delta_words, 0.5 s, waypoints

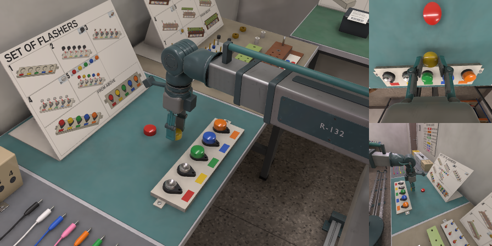R 22 716 843, 0 100 0, 51 0 86, 36. Camera 771, 4 63 77, 100 -6 0

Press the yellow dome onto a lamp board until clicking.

R right 24 up 12 near 97 tipaway 0 close 10
